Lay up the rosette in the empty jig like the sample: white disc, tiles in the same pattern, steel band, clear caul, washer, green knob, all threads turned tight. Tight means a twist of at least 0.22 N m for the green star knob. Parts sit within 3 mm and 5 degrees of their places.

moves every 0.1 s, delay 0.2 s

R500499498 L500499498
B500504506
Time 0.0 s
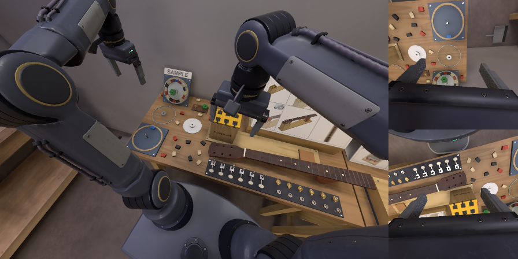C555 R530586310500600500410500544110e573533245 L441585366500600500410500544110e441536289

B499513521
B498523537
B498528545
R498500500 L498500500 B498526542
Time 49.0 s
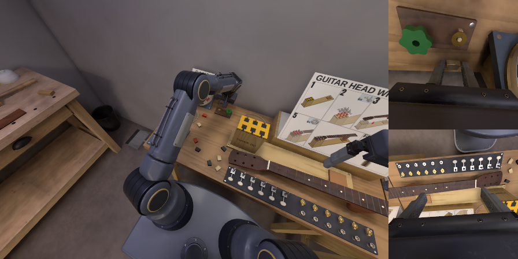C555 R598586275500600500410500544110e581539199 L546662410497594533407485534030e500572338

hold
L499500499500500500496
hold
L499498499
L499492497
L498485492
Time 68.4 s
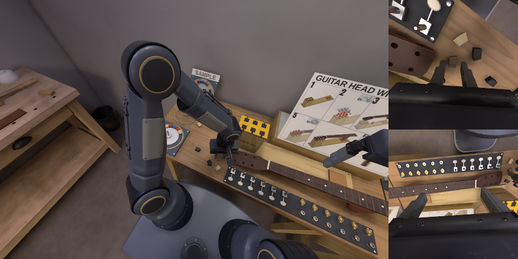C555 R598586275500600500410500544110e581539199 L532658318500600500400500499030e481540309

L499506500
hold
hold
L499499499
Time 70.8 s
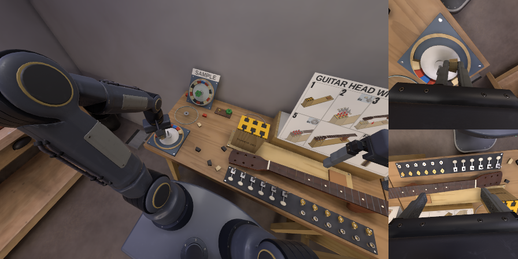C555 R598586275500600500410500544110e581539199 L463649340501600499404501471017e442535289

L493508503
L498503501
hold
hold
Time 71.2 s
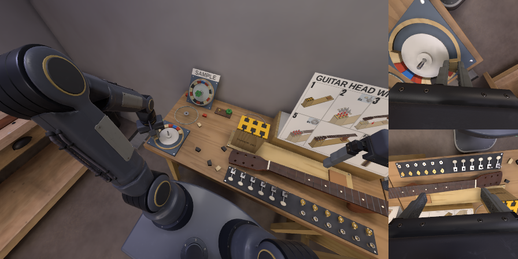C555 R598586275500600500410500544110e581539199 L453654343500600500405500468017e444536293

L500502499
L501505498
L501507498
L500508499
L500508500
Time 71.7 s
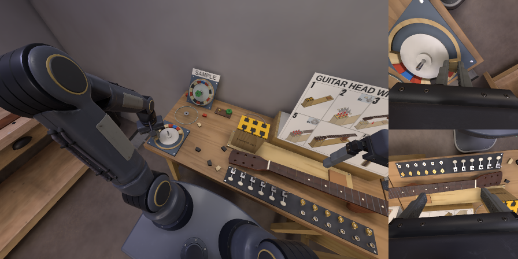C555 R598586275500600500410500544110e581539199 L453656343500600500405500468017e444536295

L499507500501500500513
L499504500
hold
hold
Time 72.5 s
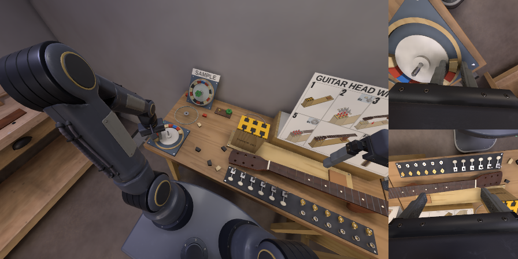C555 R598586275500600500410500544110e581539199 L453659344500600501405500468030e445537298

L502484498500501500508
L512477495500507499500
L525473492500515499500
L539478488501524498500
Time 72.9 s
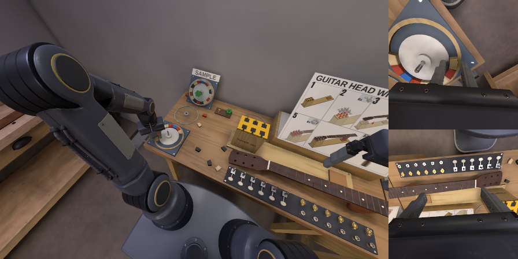C555 R598586275500600500410500544110e581539199 L454656343500600501405500468030e444536295

L549487484502530498500
L554494483502533498500
L557498483502534498500
L555501483503533497500
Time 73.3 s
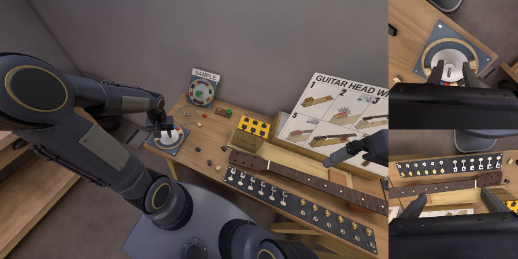C555 R598586275500600500410500544110e581539199 L470647339503600502400503501038e441535287

L555503484503533497500
L554504486503531498500
L554505488503529498500
L552507491503526498500
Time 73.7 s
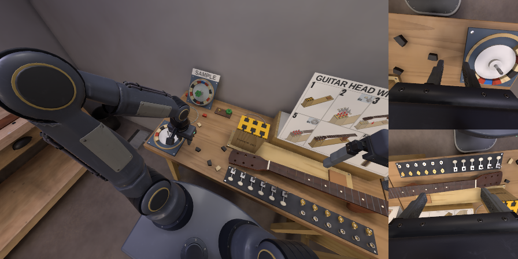C555 R598586275500600500410500544110e581539199 L494647332507600504414504551038e446535293

L551509493503524498500
L549510497503520498500
L545511500503515499500
L540513504502511499500
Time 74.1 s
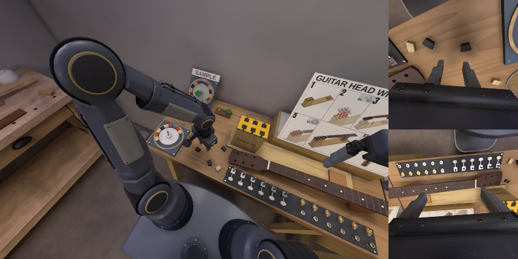C555 R598586275500600500410500544110e581539199 L515649328510599505438502579038e460536304

L533513506501507499500
L522509506
L511505503500501499500
L504502501
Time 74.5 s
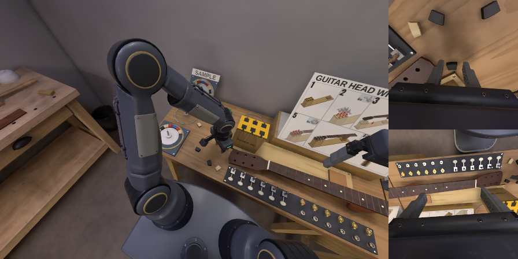C555 R598586275500600500410500544110e581539199 L535656329512599506458500591038e476541313

hold
L499499500
hold
hold
hold
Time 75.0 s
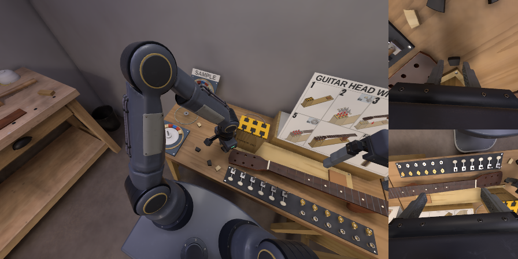C555 R598586275500600500410500544110e581539199 L539657330513599506458500591038e479542314

hold
L498499499
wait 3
L500506500
L500512501
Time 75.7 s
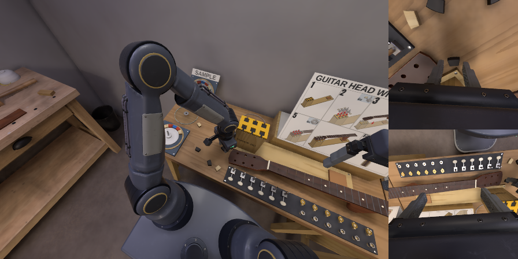C555 R598586275500600500410500544110e581539199 L538657330513599506458500591038e478542314

L500513501
L500511500501500500496
L500507499
L499501499
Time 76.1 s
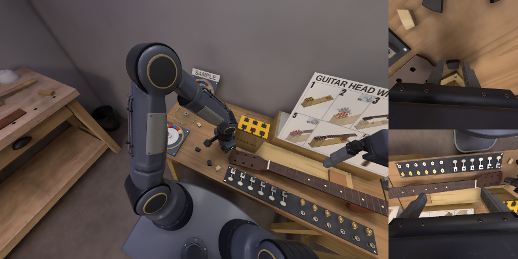C555 R598586275500600500410500544110e581539199 L539661331513599505458500591038e481544316

L498499500500500500496
L499499500500500500496
L499500499500500500496
L499500499500500500496
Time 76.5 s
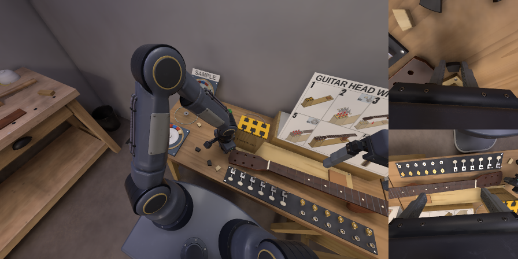C555 R598586275500600500410500544110e581539199 L539663331512599506459500591031e483544316

L499499499500500500496
hold
L500499500500500499496
L499498500
L498492499500500500500
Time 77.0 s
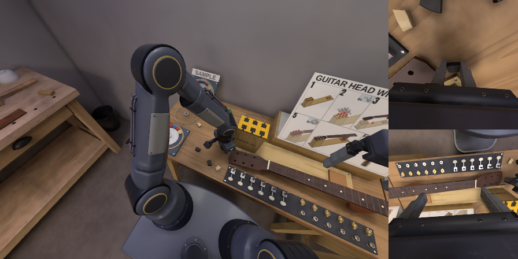C555 R598586275500600500410500544110e581539199 L539663330512599506459500591027e483544316

L496486499
L487487500
L478492501
L481503501
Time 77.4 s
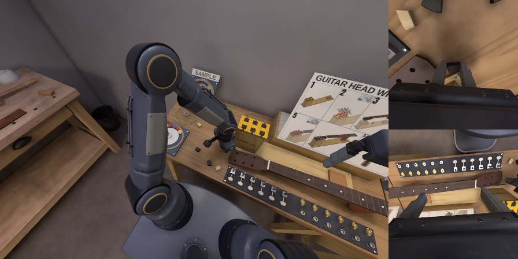C555 R598586275500600500410500544110e581539199 L538660331513599506459500591026e480543315

L490513500
L497513500
L499508499500500500511
L499503499
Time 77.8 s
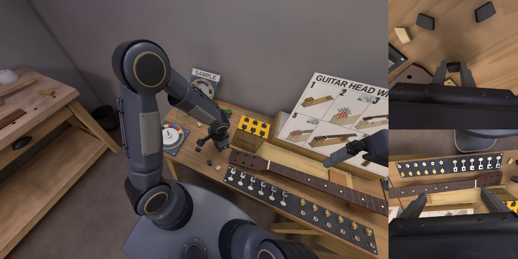C555 R598586275500600500410500544110e581539199 L532661331513599506459500591026e476542315

hold
hold
hold
hold
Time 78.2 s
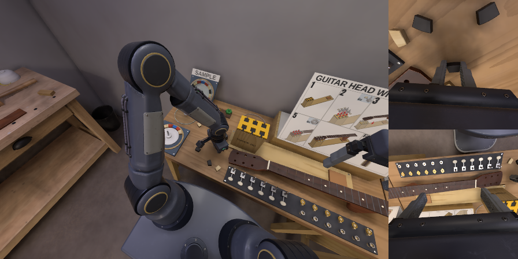C555 R598586275500600500410500544110e581539199 L531663331513599506459500591030e478543316

L499498499
L499492499
L498485499500498500496
L490481496499488500500
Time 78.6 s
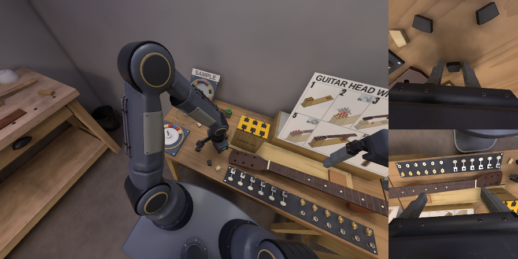C555 R598586275500600500410500544110e581539199 L531663331513599506459500591037e477543316

L484483492497478500500
L488488494495468501496
L496493498494460501497
L503497501494457501500
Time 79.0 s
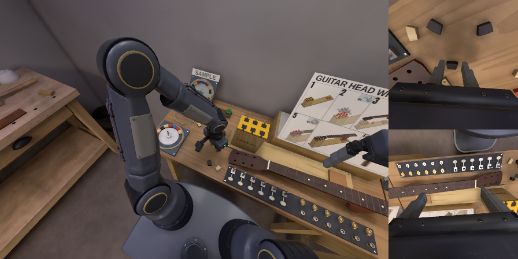C555 R598586275500600500410500544110e581539199 L527655329511599506438503579031e471539310

L505499502495456502500
L506499502496457502500
L505499502496457501500
L505500502497457502500
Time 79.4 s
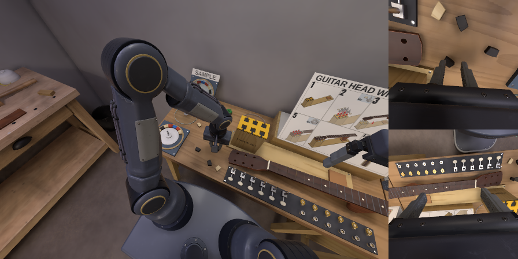C555 R598586275500600500410500544110e581539199 L528654330506600503403505523030e475538307

L506502502497458502500
L506505502498462502500
L503506501499470502500
L501504500500484501500
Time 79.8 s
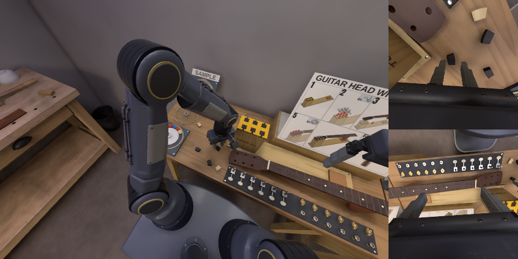C555 R598586275500600500410500544110e581539199 L531655331502600501408502460030e483538304

hold
hold
hold
L499506500
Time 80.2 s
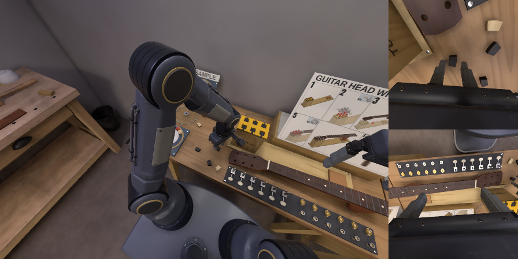C555 R598586275500600500410500544110e581539199 L532656331500600500419500442030e488539303

L500512500
L500512500500501500500
L499510500500501500470
L499506499
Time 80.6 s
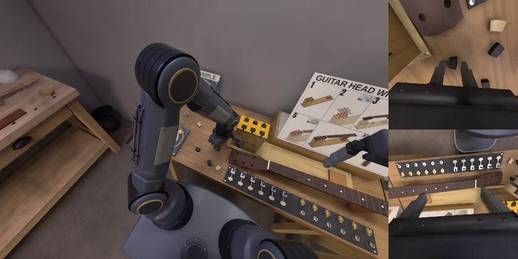C555 R598586275500600500410500544110e581539199 L532659331500600500419500442030e490540304

hold
L499500499
hold
hold
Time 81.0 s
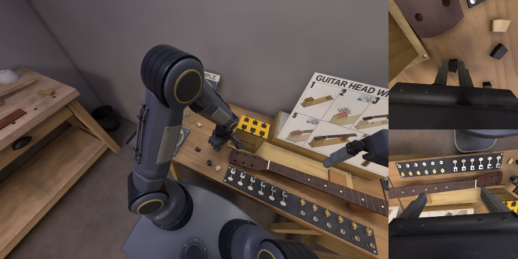C555 R598586275500600500410500544110e581539199 L532662331500600500418500443017e492541306

L499498500
L499492500e492498501
L497484500e485494497
L485474500
